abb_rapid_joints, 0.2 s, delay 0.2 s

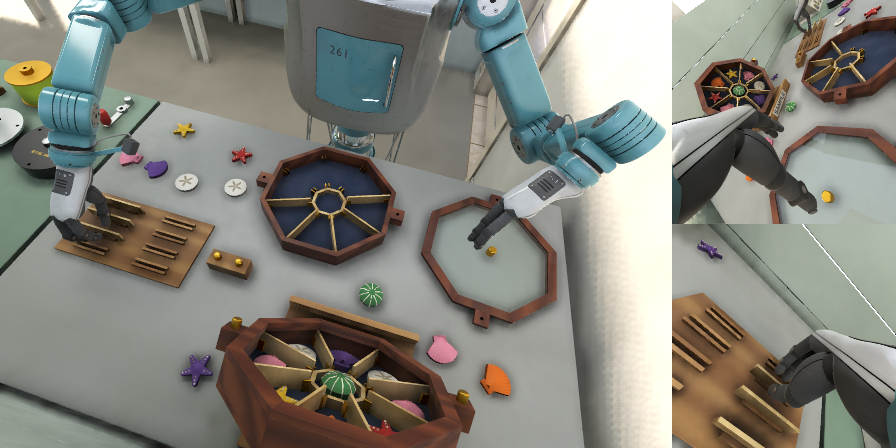R joints 89 53 -90 72 69 -46 29, 658 -386 39, 0 0 -100, 100 -2 0, 16, tips 15 31 124, 21 62 125, 4 62 126. L joints 37 40 10 108 69 -105 -26, 480 354 132, 0 0 -100, -71 71 0, 96, tips 15 12 123, 21 -106 124, 4 -106 125. Torso joints 247. Base. Camera 886 115 629, -54 -8 -84, -26 96 7
T_ROB_R: MoveAbsJ [89.2,52.7,-89.9,72.0,68.8,-45.8,29.2], vmax, fine, tool0;
T_ROB_R: g_MoveTo 15.9;
T_ROB_R: Set_thumb [15.3,31.4,124.1];
T_ROB_R: Set_index [20.9,62.3,125.0];
T_ROB_R: Set_middle [4.1,62.2,125.7];
T_ROB_L: MoveAbsJ [37.3,40.4,10.1,108.2,68.8,-105.4,-26.2], vmax, fine, tool0;
T_ROB_L: g_MoveTo 96.0;
T_ROB_L: Set_thumb [15.2,12.0,123.1];
T_ROB_L: Set_index [21.2,-105.7,124.2];
T_ROB_L: Set_middle [4.1,-106.2,125.3];
Set_torso [247.5];
Set_base [0.0,0.0,0.0];

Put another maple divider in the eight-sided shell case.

T_ROB_R: MoveAbsJ [88.1,52.4,-90.0,71.4,68.3,-44.6,29.4], vmax, fine, tool0;
T_ROB_R: g_MoveTo 16.0;
T_ROB_R: Set_thumb [15.3,31.1,124.2];
T_ROB_R: Set_index [20.9,62.4,125.0];
T_ROB_R: Set_middle [4.1,61.5,125.7];
